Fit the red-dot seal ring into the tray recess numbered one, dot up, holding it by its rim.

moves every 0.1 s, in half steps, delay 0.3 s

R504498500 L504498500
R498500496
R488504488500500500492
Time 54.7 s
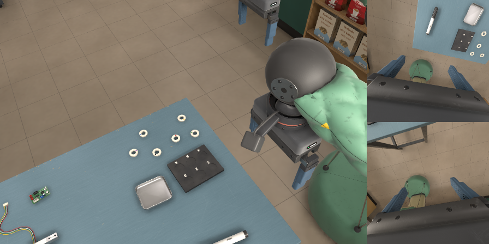C551 R540643441500600500451500587110e588572557 L534632329500600500451500587110e629630266

R473512475 L502496498
R457522463500500500482
R443530452
R433534444500500502490
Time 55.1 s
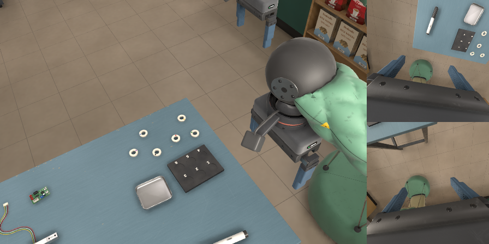C551 R537644438500600500451500587107e586571554 L534632329500600500451500587110e629630266

R430538440
R430540440500500502490
R429542442
R429542442498500502490e422532426
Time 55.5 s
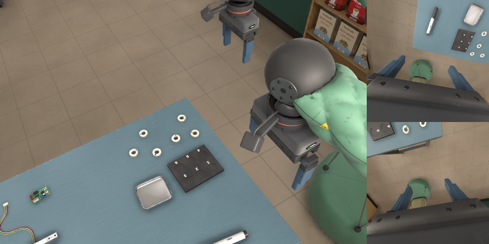C551 R525651428500600500451500587082e578568543 L534632329500600500451500587110e629630266

R429544442e412558438
R429546444498500500490e410570442
R429550444e410578442
R433550444500500502490e422572438 L504498500
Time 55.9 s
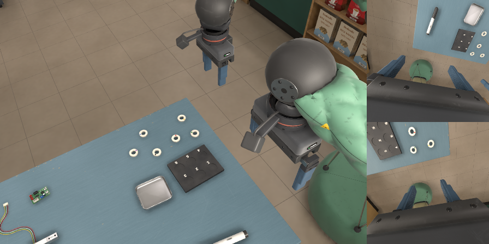C551 R507662414500600500451500587062e561572524 L534632329500600500451500587110e629630266

R441550450
R447546455498500502496
R453544461
R461544465
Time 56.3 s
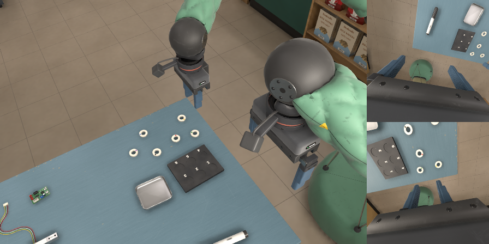C551 R493673404501600501451500587042e549583516 L533632329500600500451500587110e629630266

R469542473
R477538479
R484532486
R490526492
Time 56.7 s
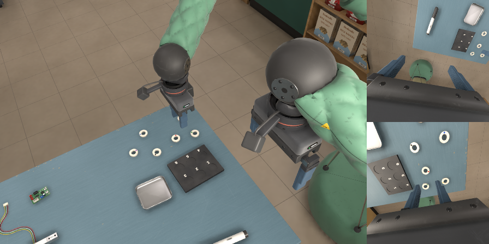C551 R484683395501600500451500587038e541589504 L534632329500600500451500587110e629630266

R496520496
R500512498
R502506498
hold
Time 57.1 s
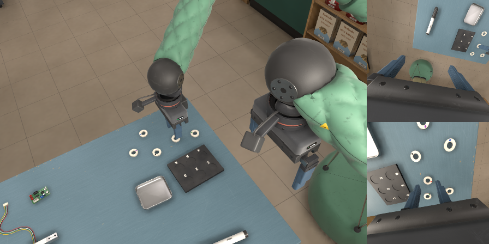C551 R480691393500600500451500587038e538592499 L534632329500600500451500587110e629630266

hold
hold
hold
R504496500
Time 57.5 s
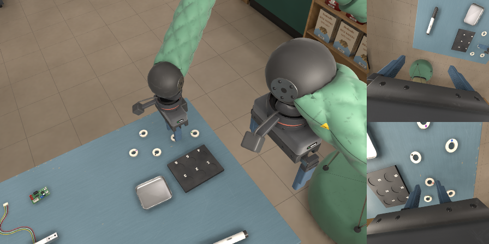C551 R480692393500600500451500587038e537593498 L534632329500600500451500587110e629630266

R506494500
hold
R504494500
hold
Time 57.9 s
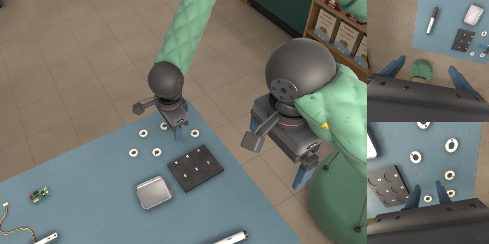C551 R480692393500600500451500587038e537593498 L534632329500600500451500587110e629630266

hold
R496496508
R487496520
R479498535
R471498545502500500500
